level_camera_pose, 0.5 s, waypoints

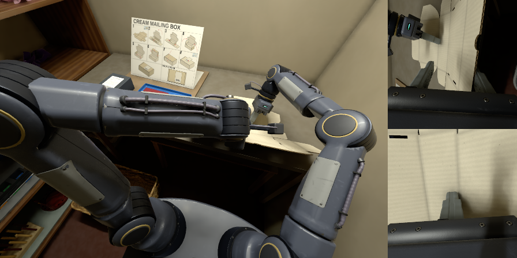R 257 527 445, -33 88 -34, 21 42 88, 0. L 157 394 298, 39 79 48, -21 58 -79, 67. Base. Head 16 52. Camera 546, 0 79 62, 100 0 0
R564632361467588466521542588000 L539599324539579548479558421067 B500500500 E500500

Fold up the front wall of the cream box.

R564633361467588466522542588000 L539598325539579548479558421000
